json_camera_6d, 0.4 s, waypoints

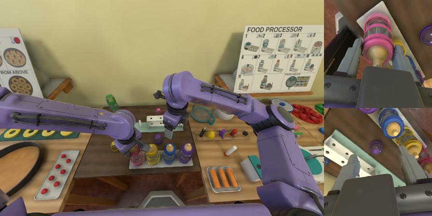R 48 85 450, 0 68 74, -53 62 -57, 70. L -130 191 495, 0 68 74, 67 -55 50, 54. Base. Camera 640, 0 -68 -74
{"right": {"position": [0.048, 0.085, 0.450], "rotation": [0.846, 0.394, -0.360, -0.534, 0.622, -0.573], "gripper": 0.070}, "left": {"position": [-0.130, 0.191, 0.495], "rotation": [-0.743, -0.495, 0.451, 0.670, -0.546, 0.504], "gripper": 0.054}, "base": [0.000, 0.000, 0.000]}

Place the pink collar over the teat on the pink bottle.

{"right": {"position": [0.047, 0.086, 0.451], "rotation": [0.846, 0.394, -0.360, -0.534, 0.622, -0.573], "gripper": 0.070}, "left": {"position": [-0.130, 0.192, 0.496], "rotation": [-0.743, -0.491, 0.456, 0.670, -0.549, 0.500], "gripper": 0.068}, "base": [0.000, 0.000, 0.001]}
